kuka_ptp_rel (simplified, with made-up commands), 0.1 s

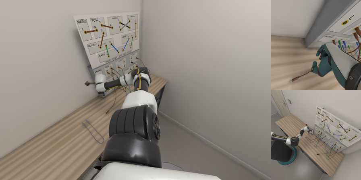R joints -24 78 92 46 -59 87, 350 -643 152, -1 16 -99, 35 -92 -15, 11, tips 17 28 107, 18 66 107, 6 44 74, -10 41 66, -22 39 59. Torso joints 463. Base. Head -84 43. Camera -1 -90 750, 8 -73 -68, -99 -11 0

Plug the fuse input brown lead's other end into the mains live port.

PTP_REL {A1 0.28, A2 -1.04, A3 -0.71, A4 3.37, A5 1.73, A6 -5.43}
GRIP(11.7)
